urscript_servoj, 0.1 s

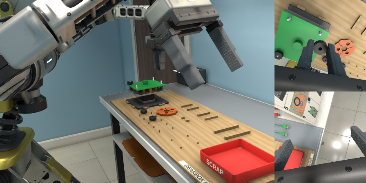R joints 126 70 -96 88 -110 102 -123, 470 -514 289, 37 -41 -83, -74 -67 0, 110. L joints 125 34 -121 84 119 -84 69, 496 204 165, 0 0 -100, 49 -87 0, 25. Torso joints 303. Base. Camera 328 -906 378, 6 96 -27, 99 -9 -8
servoj([2.1935, 1.2254, -1.6774, 1.5331, -1.9179, 1.7750, -2.1512]) # right
rq_move(0) # right
servoj([2.1749, 0.5997, -2.1157, 1.4638, 2.0811, -1.4705, 1.2129]) # left
rq_move(198) # left
set_torso([0.303])
set_base([0.000, 0.000, 0.0000])

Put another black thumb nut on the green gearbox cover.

servoj([2.1516, 0.6047, -2.1251, 1.4716, 2.0645, -1.4424, 1.2479]) # left
rq_move(222) # left
